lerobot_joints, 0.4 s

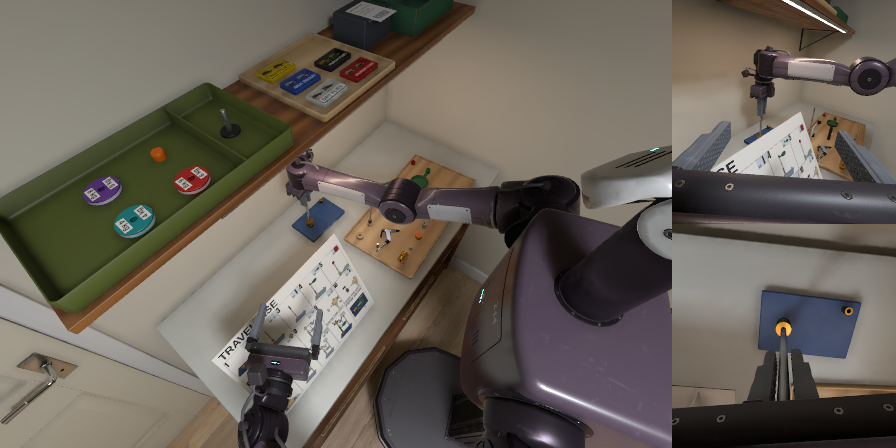R joints 64 2 -1 28 53 -93 131, 680 -302 160, 0 0 -100, -9 -100 0, 15. L joints 8 52 -6 115 -48 29 -128, 479 112 346, 28 -96 -8, -96 -28 3, 110. Torso joints 843. Base. Camera 272 276 988, 27 -52 -81, -92 -40 -5
{"right_j1.pos": 63.6, "right_j2.pos": 2.1, "right_j3.pos": -1.4, "right_j4.pos": 28.1, "right_j5.pos": 53.4, "right_j6.pos": -92.6, "right_j7.pos": 130.7, "right_grip.pos": 13, "left_j1.pos": 8.0, "left_j2.pos": 52.2, "left_j3.pos": -5.6, "left_j4.pos": 115.2, "left_j5.pos": -47.6, "left_j6.pos": 28.6, "left_j7.pos": -128.4, "left_grip.pos": 100, "t1.pos": 843.1, "forward.pos": 0.0, "left.pos": 0.0, "turn_left.pos": 0.0}

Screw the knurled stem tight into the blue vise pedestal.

{"right_j1.pos": 62.1, "right_j2.pos": 2.6, "right_j3.pos": -2.4, "right_j4.pos": 30.6, "right_j5.pos": 50.8, "right_j6.pos": -93.9, "right_j7.pos": 124.0, "right_grip.pos": 22, "left_j1.pos": 7.7, "left_j2.pos": 52.3, "left_j3.pos": -5.3, "left_j4.pos": 115.5, "left_j5.pos": -47.6, "left_j6.pos": 28.6, "left_j7.pos": -128.3, "left_grip.pos": 100, "t1.pos": 843.1, "forward.pos": 0.1, "left.pos": 0.0, "turn_left.pos": 0.0}
